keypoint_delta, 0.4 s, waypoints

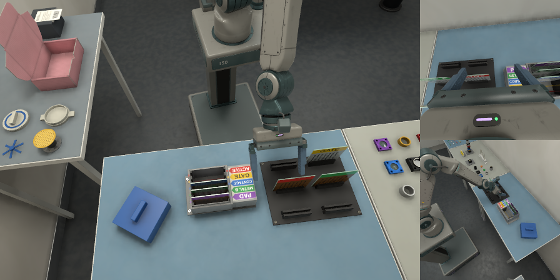R 144 628 243, 8 70 -71, -99 0 -11, 110. Camera 777, -5 88 48, 100 5 0

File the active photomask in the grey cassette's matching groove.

R556516501500501502500502502
